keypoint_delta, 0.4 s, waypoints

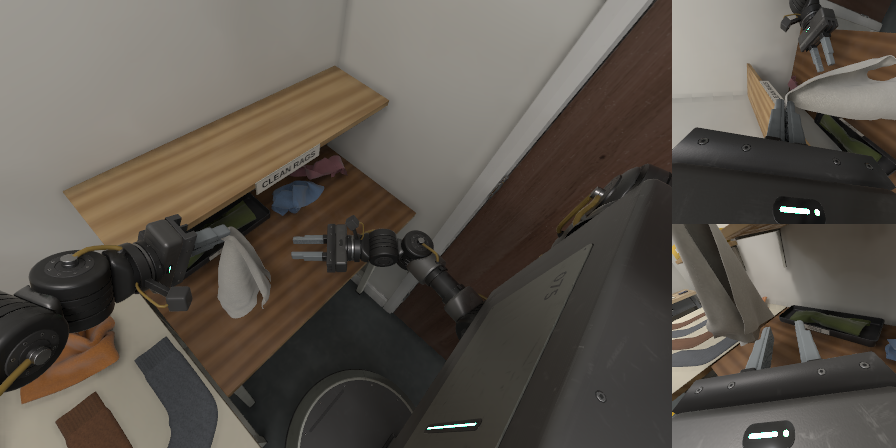R -6 682 390, -99 14 1, 1 -1 100, 31. L -136 478 290, 59 42 69, -34 90 -27, 2. Camera 868, 11 82 56, 99 -13 0

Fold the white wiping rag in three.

R500500500500500500500500500 L500500500502496501499504499
